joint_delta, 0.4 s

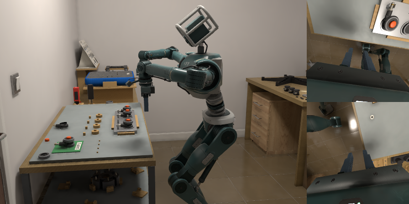R joints 125 72 -116 123 -77 91 -42, 359 -309 173, 0 0 -100, 100 1 0, 31. L joints 113 74 -103 122 -79 95 48, 360 310 172, -1 -1 -100, 0 -100 1, 31. Torso joints 340. Base. Camera 381 1858 585, -4 -97 -24, -100 4 -2

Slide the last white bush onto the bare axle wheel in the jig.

R499498500498500500500500 L500500500500499499499500 B511537369
